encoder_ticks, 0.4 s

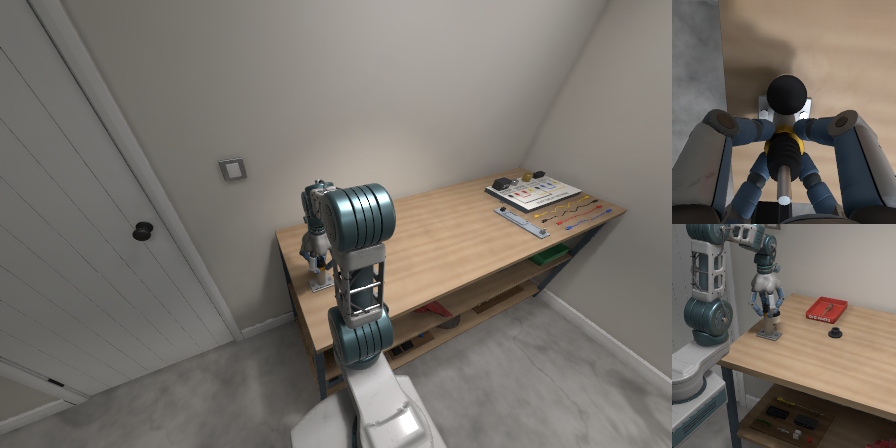R joints -2 2 3 120 0 56 128, 535 3 970, 0 0 -100, -62 -79 0, 34, tips 0 -26 156, 27 0 157, 0 26 157, -26 0 157. Torso joints 589. Base. Camera 21 134 1573, 73 -27 -62, -35 -94 0
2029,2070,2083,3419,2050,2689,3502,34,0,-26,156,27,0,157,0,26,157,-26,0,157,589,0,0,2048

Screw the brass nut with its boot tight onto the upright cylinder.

2002,2113,2083,3417,2045,2693,3661,34,0,-29,156,29,0,157,0,28,157,-28,0,157,589,0,0,2048
